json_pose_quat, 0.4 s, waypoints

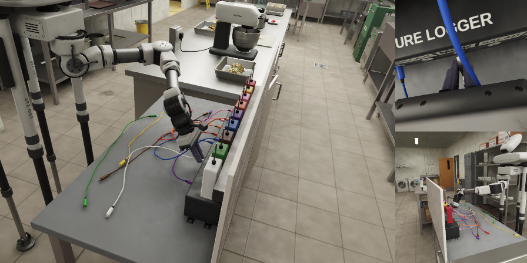R 801 -57 47, 50 1 -87, -1 -100 -1, 10. Base. Camera 1002 -885 717, -22 81 -55, 95 31 9
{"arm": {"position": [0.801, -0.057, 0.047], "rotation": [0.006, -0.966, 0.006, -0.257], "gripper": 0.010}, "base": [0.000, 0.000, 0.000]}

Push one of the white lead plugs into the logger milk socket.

{"arm": {"position": [0.810, -0.057, 0.046], "rotation": [0.006, -0.966, 0.006, -0.258], "gripper": 0.000}}
